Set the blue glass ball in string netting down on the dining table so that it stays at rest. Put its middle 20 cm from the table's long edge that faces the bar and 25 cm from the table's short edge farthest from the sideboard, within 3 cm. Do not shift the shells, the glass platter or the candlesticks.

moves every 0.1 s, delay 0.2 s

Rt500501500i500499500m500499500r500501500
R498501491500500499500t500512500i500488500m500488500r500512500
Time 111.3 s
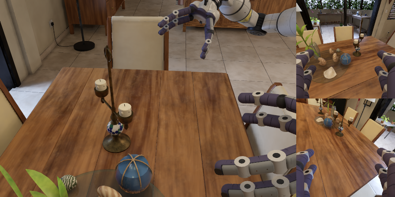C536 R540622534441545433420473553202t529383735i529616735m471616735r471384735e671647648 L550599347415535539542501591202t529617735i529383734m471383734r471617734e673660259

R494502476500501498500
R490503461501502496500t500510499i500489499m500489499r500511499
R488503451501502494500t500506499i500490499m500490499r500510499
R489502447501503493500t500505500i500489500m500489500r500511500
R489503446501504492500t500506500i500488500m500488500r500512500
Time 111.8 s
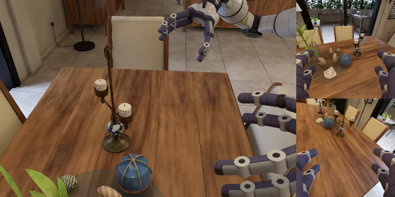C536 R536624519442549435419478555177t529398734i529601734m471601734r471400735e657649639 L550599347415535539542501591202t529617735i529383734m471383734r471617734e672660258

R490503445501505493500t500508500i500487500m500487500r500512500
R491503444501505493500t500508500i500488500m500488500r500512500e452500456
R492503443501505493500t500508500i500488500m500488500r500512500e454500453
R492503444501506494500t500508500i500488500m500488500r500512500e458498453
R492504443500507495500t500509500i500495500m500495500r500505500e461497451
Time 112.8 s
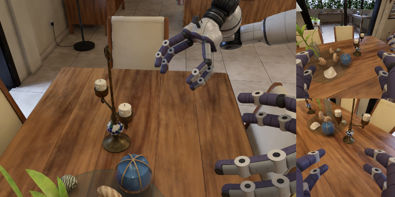C536 R526629459443564449431495572125t529422734i529574734m471574734r471426734e611646589 L549599347415535539542501591202t529617735i529383734m471383734r471617734e672659258

R493508443498510500500t500506500e482500445
R493508443498510501500e486501444
R493509444498510502500t500501500e489501444
R492510444497510503500e493503445
R491512445497510503500e495501449
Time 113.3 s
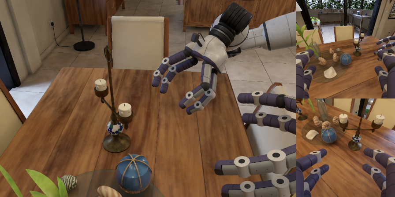C536 R522633429435564459445498584120t529427735i529572734m471572734r471428734e601644558 L549599347415535539542501591202t529617735i529383734m471383734r471617734e672659258

R491513444497510503500e491483458
R490513445497508504500e487465469
R487515446497505503500e486455474
R485517451498502502500e490459475
R484519453e495471471
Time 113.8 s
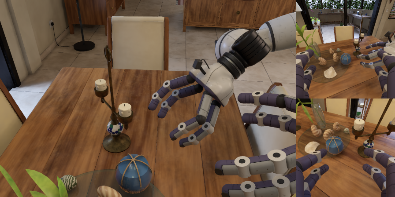C536 R516639400426560469461499592119t529427735i529572734m471572734r471428734e595631535 L550599347415535539542501591202t529617735i529383734m471383734r471617734e672659258

R486516462498498500500e498480478
R488514472e499486484
R492509484
R497504494
hold
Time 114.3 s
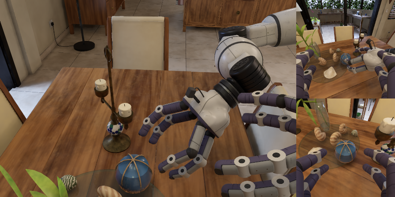C536 R508647381425559470462499592119t529427735i529572734m471572734r471428734e594619520 L549599347415535539542501591202t529617735i529383734m471383734r471617734e672660258

hold
R498502499t500501500i500499500m500499500r500501500
R490509498t500505500i500495500m500495500r500505500
R480517496
R471524493t500505500i500495500m500495500r500505500e501497490
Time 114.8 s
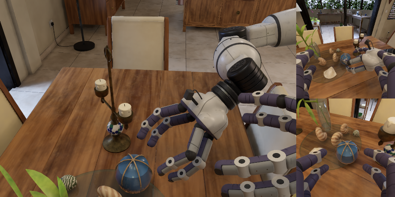C536 R507648381426559468461500592117t529429735i529571734m471571734r471429734e594620521 L550599347415535539542501591202t529617735i529383734m471383734r471617734e673660259

R469526490t500505500i500495500m500495500r500505500e500489487
R472522490t500505500i500495500m500495500r500505500e502496486
R478518492t500505500i500495500m500495500r500505500e503504486
R484513495t500505500i500495500m500495500r500505500
R491507496t500505500i500495500m500495500r500505500
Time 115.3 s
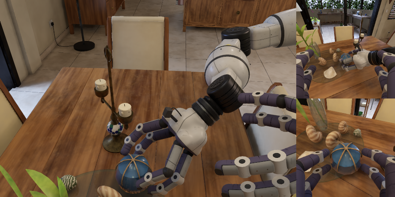C536 R492661376426560469461500592101t529437735i529563734m471563734r471436734e595619512 L550599347415535539542501591202t529617735i529383734m471383734r471617734e672660258

R495504498t500505500i500495500m500499500r500505500
Rt500505500i500495500m500501500r500500501
Rt500505500i500495500r500499500
Rt500503499i500495499m500493499r500506499
Rt500510498i500484498m500482498r500517497
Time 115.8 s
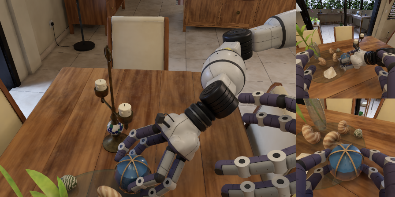C536 R489663375426559468461500592090t529443735i529558734m471562734r471439735e596619511 L550599347415535539542501591202t529617735i529383734m471383734r471617734e673660259

Rt500518496i500473495m500473496r500527495
Rt500520496i500472494m500472495r500529495
hold
Ri500473495
R501499501
R503494501
R505487502
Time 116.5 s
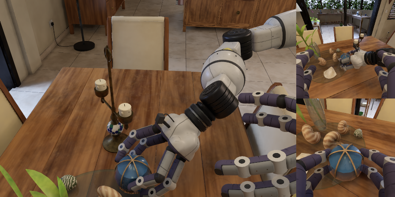C536 R489663375426559468461500592086t530444734i529556734m471559734r471441734e596620511 L550599347415535539542501591202t529617735i529383734m471383734r471617734e673660259

R511480504
R516477507
R518479508
R517483507
R510491504
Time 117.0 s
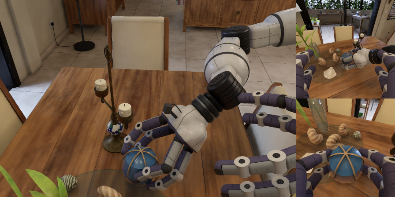C536 R496653378426558468460500592078t530448734i529552734m471559734r471440734e594616517 L550599347415535540543501590202t529617735i529383734m471383734r471617734e673660259

Rt499513497i500479495m500472495
hold
hold
R506497514
R512496529501501499500
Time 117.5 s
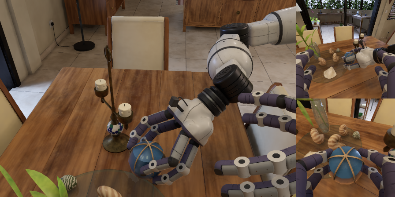C536 R498652379426559468461500592077t530449733i529551734m471560734r471440734e594615518 L550599347415535539542501591202t529617735i529383734m471383734r471617734e673660259

R515496543
R517496546500500498500
R519498550501501497500
R520498550
R520498548502501497500e503503544
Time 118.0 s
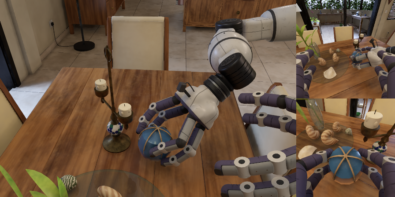C536 R507650400426560469461500592077t530449733i529551734m471560734r471440734e592616541 L550599347415535540543501590202t529617735i529383734m471383734r471617734e673660259

R520499550502501496500
R520500550
R520500550502502497500
R520501548502502497500
R521502549502502497500
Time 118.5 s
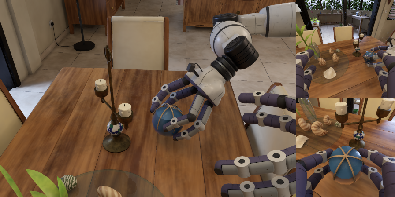C536 R518649426428562470462501593077t530449733i529551734m471560734r471440734e595618566 L550599347415534540543501590202t529617735i529383734m471383734r471617734e673660259

R522503550502502497500
R521503548502502497500
R521504547502502496500
R521505548
R521506550502502497500
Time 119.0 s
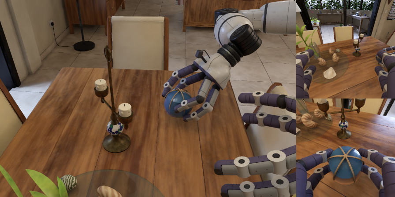C536 R530651452429565472464501593077t530449733i529551734m471560734r471440734e603619590 L550599347415534540543501590202t529617735i529383734m471383734r471617734e673660259

R522508550
R522510548502501497500
R521513547502501497500
R519514542501502497500
R517515536
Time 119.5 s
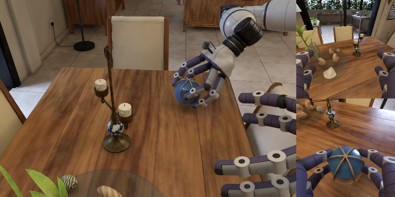C536 R542656477431567474465500594077t530449733i529551734m471560734r471440734e617621614 L550599347415534540543501590202t529617735i529383734m471383734r471617734e673660259

R514516528
R511515522
R507512513
R504508507e505498506
R502505504
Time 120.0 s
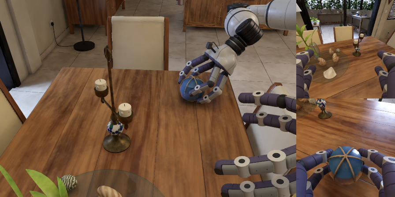C536 R548664491431568475466501594077t530449733i529551734m471560734r471440734e629624627 L550599347415535540543501590202t529617735i529383734m471383734r471617734e673660259

Rt499513498i501480496m501471495
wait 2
Rt500507499i500490498m500485498r500516498 L500500500
R501503502t500500499i500500501m500500501r500501500
Rt500498500i500502500m500502500r500498500
R501502502t500496500i500504500m500504500r500497500
R502501502t500488501i500514500m500510500r500491500
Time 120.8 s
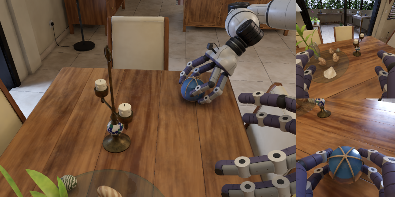C536 R549664492431568475466500594079t530447733i529552734m471560735r471438735e630623628 L550599347415535539542501591202t529617735i529383734m471383734r471617734e673660259

R503497502t499473500i500529500m500522500r500477499
R507487502t499465500i500535500m500530500r500469499
R511477503t499464500i500536500m500535500r500465500
R516464505501500498500t500466500i500533500m500533500r500468500 L500500500
R518455507502500497500t500480501i500527500m500524499
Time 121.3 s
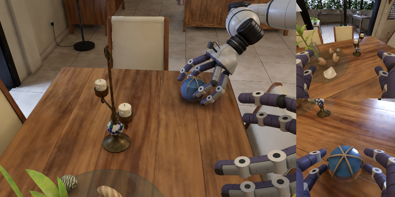C536 R551661493431568475466500594146t529413734i529585735m471587735r471411735e630620629 L550599347415535539542501591202t529617735i529383734m471383734r471617734e673660259

R517449506502500497500t500491501r500490499
R515449505501500497500t500495500r500497500e494466499
R512458504501500497500t500494499e495469499
R508468503t500497499
R504482501
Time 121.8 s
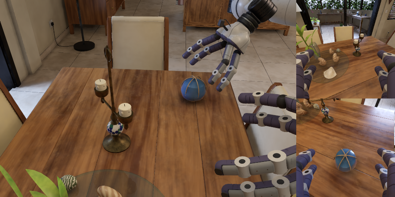C536 R560636496434571476466500594202t529384735i529617735m471617734r471383734e629605630 L550599347415535539542501591202t529617735i529383734m471383734r471617734e673660259

hold
hold
hold
R500500500500500499500
hold
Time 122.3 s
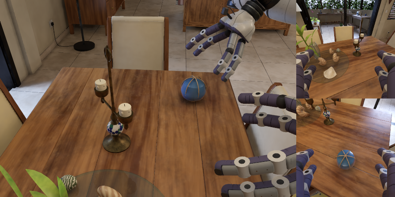C536 R562630497435572476466500594202t529383734i529617735m471617734r471383735e628602630 L550599347415535539542501591202t529617735i529383734m471383734r471617734e673660258

hold
hold
hold
hold
hold
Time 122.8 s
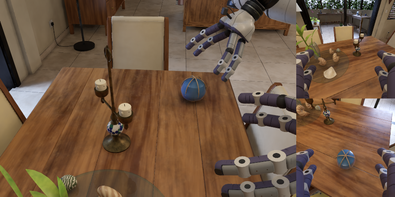C536 R562630497436573476466500594202t529383734i529617735m471617734r471383735e628602630 L550599347415535539542501591202t529617735i529383734m471383734r471617734e673660258

hold
hold
hold
hold
hold
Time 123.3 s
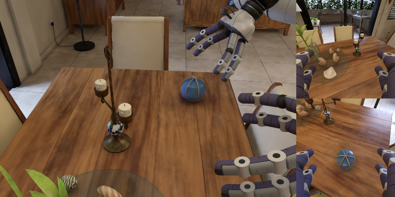C536 R562630497436573476466500594202t529383734i529617735m471617734r471383735e628602630 L550599347415535539542501591202t529617735i529383734m471383734r471617734e673660258

done
